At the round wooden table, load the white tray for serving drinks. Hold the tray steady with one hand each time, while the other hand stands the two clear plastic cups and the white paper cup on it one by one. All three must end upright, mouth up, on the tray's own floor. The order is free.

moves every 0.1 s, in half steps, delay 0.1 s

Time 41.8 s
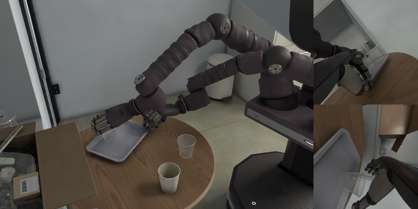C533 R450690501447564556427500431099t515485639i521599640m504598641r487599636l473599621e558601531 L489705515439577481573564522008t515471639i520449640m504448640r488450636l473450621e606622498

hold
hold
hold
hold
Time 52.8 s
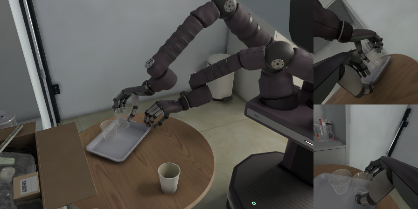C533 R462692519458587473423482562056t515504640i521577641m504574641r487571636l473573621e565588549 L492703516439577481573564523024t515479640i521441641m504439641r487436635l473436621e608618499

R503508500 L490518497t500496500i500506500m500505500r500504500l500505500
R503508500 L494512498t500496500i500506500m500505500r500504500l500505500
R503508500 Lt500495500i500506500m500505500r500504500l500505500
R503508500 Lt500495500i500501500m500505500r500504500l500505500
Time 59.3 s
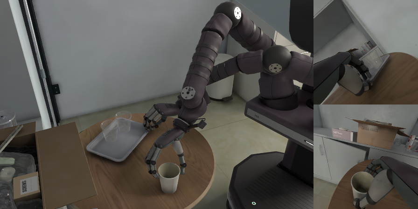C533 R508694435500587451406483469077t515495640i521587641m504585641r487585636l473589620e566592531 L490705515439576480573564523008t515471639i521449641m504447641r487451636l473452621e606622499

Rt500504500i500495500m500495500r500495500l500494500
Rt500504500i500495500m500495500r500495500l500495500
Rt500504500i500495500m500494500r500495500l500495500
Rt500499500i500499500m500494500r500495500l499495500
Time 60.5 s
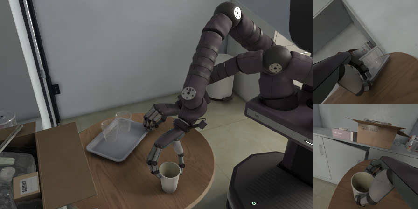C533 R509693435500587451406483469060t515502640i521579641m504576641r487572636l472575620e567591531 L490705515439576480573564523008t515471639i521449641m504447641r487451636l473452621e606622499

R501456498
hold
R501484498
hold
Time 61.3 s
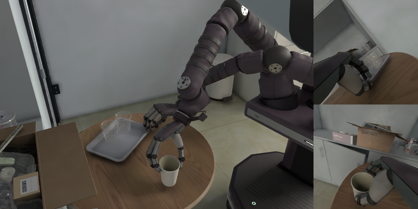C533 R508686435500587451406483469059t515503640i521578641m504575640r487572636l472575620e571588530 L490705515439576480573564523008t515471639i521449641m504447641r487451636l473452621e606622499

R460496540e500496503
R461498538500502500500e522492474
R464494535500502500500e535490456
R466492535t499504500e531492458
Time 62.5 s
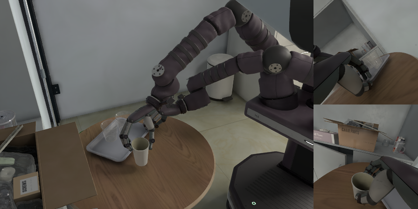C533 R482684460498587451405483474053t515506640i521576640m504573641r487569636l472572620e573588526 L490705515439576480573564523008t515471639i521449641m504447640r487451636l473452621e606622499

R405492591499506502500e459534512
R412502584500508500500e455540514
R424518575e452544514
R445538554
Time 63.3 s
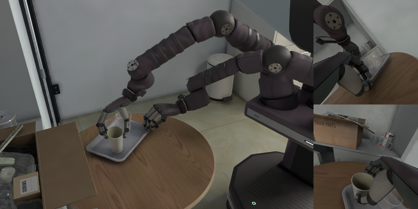C533 R458691482495587451404483479052t515507640i521575640m504573641r487569636l472572620e559601530 L490705515439576480573564523008t515471639i521449641m504447640r487451636l473452621e606622499

R502512501
Rt501504500i500495500m500496500r500497500l500497500
hold
Ri500496500
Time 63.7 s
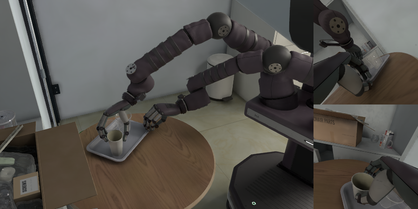C533 R458694482495587451404483479051t515507640i521574641m504572641r487567636l472570620e558601531 L490705515439576480573564523008t515471639i521449641m504447640r487451636l473452621e606622499

Rt500505499
Rt500502500i500499500m500499500
Rt500499500i500501500m500501500
R504498501t500497500i500502500m500502500r500503500l500503500
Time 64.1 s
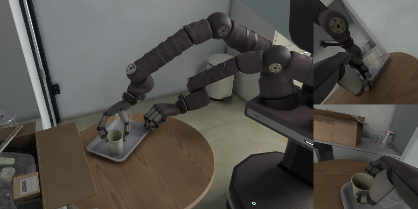C533 R458694482495587451404483479050t516507640i521574641m504571641r487566636l472569620e558601531 L490705515439576480573564523008t515471639i521449641m504447640r487451636l473452621e606622499

Rt500495500i500504500m500505500r500505500l500505500
R504488501t500491500i500510500m500513500r500517500l500514500
R503474500t499482499i500520500m500519500r500527500l500526501
R509452502t499484499i500519499m500520499r500524501l500525500
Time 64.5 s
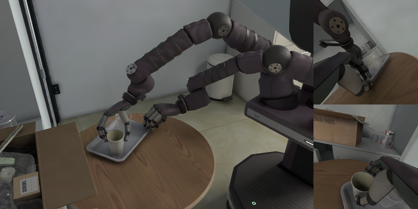C533 R458693482495587451404483479069t516498640i521582641m504581641r487579636l472580621e559601531 L490705515439576480573564523008t515472639i521450641m504447640r487451636l473452621e606622499

R518430506i500512499m500513499r500515500
R539414514l500505499
R561406526
R579412534
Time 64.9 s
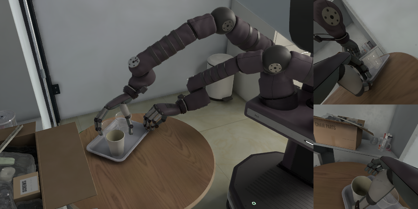C533 R461683483495587451404483479098t515485639i522598640m504598640r487599636l472601621e566592533 L490705515439576480573564523008t515472639i521450641m504447640r487451636l473452621e606622499

R584424538t500501500
R579438534e567434540
R568450529
R550464520
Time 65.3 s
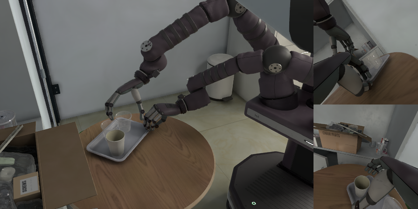C533 R472672489494587451404482480098t515486639i522598640m504598640r487599636l472601621e574582539 L490705515439576480573564523008t515472639i521450641m504447640r487451636l473452621e606622499

R530480513
hold
R506496502
hold
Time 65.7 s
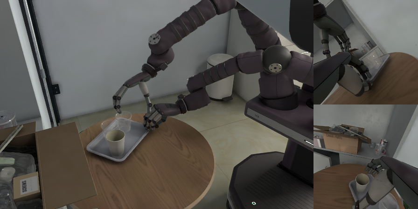C533 R478668491495587451404483479097t515486639i522598640m504598640r487599636l472601621e580578542 L490705515439576480573564523008t515472639i521450641m504447640r487451636l473452621e606622499

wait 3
R501496498
hold
hold
R503496500
hold
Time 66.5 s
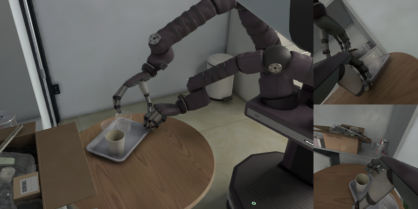C533 R478668491495587451404483479097t515486639i522598640m504598640r487599636l472601621e580578542 L490705515439576480573564523008t515472639i521450641m504447640r487451636l473452621e606622499

hold
L504504501t500497500i500502499m500501500r500501500
L507504500t500499500i500501500m500501500r500501500
L509502502t500502500i500498500m500498500r500498500l500498500
L512502504t500504500i500496500m500495500r500495500l500495500
L518500506t500511500i500486499m500490499r500489500l500484500
L524494508t500517500i500481498m500483499r500476500l500478500
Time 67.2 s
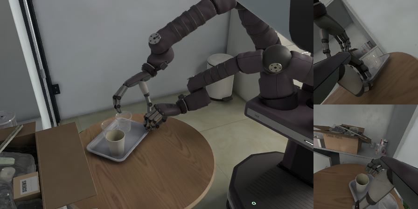C533 R478668491495587451404483479097t515486639i522598640m504598640r487599636l472601621e580577542 L491706515439577481573564523013t515474639i521446641m504444641r487448636l473449621e606622499

L528474509t500516501i500480499m500483500r500481500
L534456508t500516501i500491500m500491501l500490500
L548434503t500513500l500494500
L562418497t500504499i500502500
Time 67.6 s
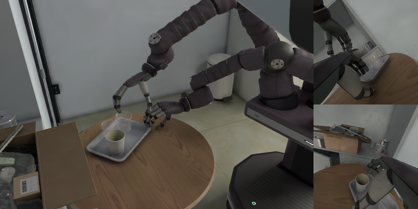C533 R478668491495587451404483479097t515486639i522598640m504598640r487599636l472601621e580577542 L494703517439577481573564523049t515490640i521425640m504426640r487426636l473427621e608617499

L573418492t500497500
L576426489
L567440487t500497500
L556452489t500498500
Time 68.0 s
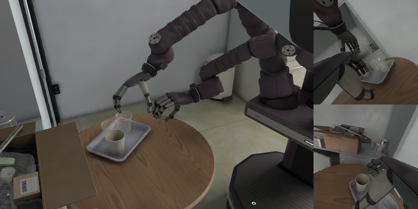C533 R478668491495587451404483479097t515486639i522598640m504598640r487599636l472601621e580577542 L504691516439577481573564523050t515491640i521427640m504426641r487426636l473423621e615604497

L536468492
hold
hold
hold
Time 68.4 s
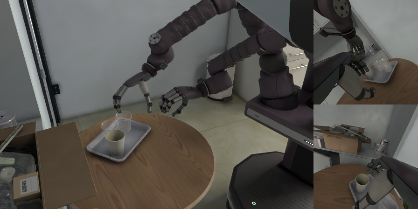C533 R478668491495587451404483479097t515486639i522598640m504598640r487599636l472601621e580577542 L511685515439577481573564523048t515490640i521427640m504426641r487426636l473423621e619596495

hold
hold
hold
hold
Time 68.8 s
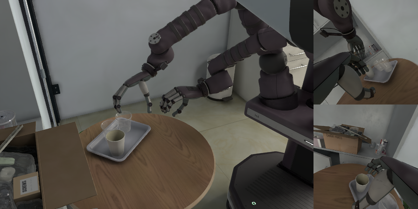C533 R478668491495587451404483479097t515486639i522598640m504598640r487599636l472601621e580577542 L511685515439577481573564523048t515490640i521427640m504426641r487426636l473423621e620596494

hold
hold
hold
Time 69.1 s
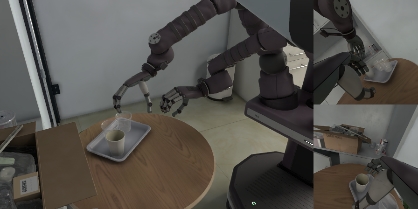C533 R478668491495587451404483479097t515486639i522598640m504598640r487599636l472601621e580577542 L511685515439577481573564523048t515490640i521427640m504426641r487426636l473423621e620596494

hold
hold
hold
hold
hold
hold
hold
L503498500
done
